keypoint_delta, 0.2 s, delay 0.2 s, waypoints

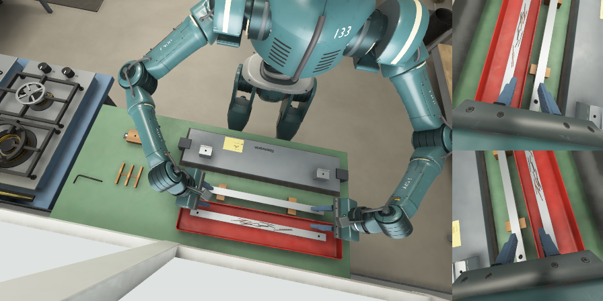R -20 684 97, 48 87 -10, -19 0 -98, 44. L 331 683 31, -50 86 8, 18 1 98, 44. Base. Camera 770, 6 93 35, 100 -6 0

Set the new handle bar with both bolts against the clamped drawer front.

R496528534500499500499500500 L505528531499499502499500502 B500501500
